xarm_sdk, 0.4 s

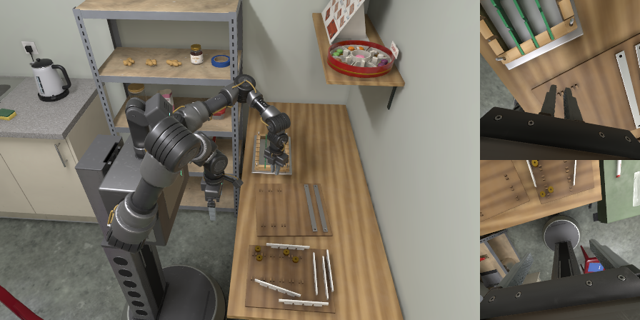R 289 -40 331, 0 0 -100, 0 -100 0, 110. L 488 404 99, 0 1 -100, 82 -57 0, 15. Base. Camera 482 -855 1268, -10 75 -66, 99 12 -1
right.set_servo_cartesian([289.2, -40.2, 331.2, 179.9, 0.1, 0.0])
right.set_gripper_position(850)
left.set_servo_cartesian([488.2, 404.5, 98.7, -179.8, -0.5, 55.4])
left.set_gripper_position(118)
base.move(0.0, 0.0, 0.0)

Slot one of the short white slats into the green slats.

right.set_servo_cartesian([289.1, -40.2, 331.5, 180.0, 0.1, 0.0])
left.set_servo_cartesian([517.2, 286.4, 99.4, -179.9, 0.0, 31.5])
